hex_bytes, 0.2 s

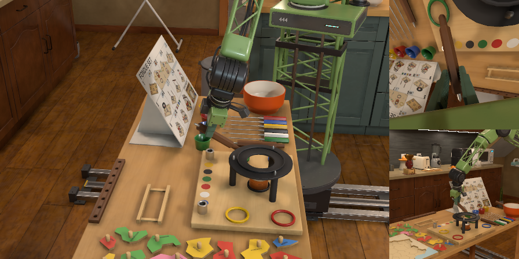R 42 732 1297, -21 92 32, 1 33 -94, 22. Base. Camera 885, 0 49 87, 100 0 0

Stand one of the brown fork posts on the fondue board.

6539966378124D18F2FFF800800800
